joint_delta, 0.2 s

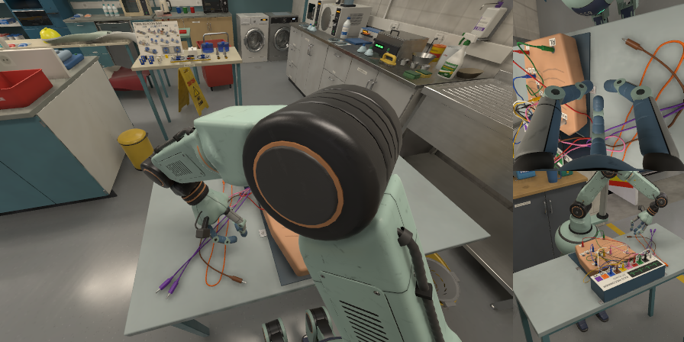R joints -39 23 96 -16 89 -10, 302 188 102, -33 -50 -80, 45 66 -60, 20, tips 0 -18 147, 16 9 146, -16 9 147. Torso joints 186. Base. Head -13 46. Camera 56 192 587, 68 -16 -72, -22 -97 0

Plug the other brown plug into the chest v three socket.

R449547485525520547499t500500500i500500500m500501500 B500500500 E500500
